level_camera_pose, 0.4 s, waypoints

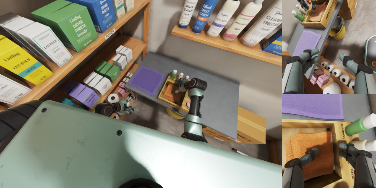R 287 653 412, -16 85 50, 51 -36 78, 52, tips 0 -35 146, 12 33 147, -12 34 147. L -50 628 248, 59 69 42, -6 55 -83, 51, tips 0 34 145, 12 -33 147, -12 -34 147. Base. Camera 728, 0 89 46, 100 0 0
R572663353484585550551464578052t500500500i500500500m500500500 L488657312559569542494555417051t500500500i500500500m500500500 B500500500

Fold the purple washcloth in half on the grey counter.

R556660363455582535541485590052m500501500 L492663351535591523453538420050
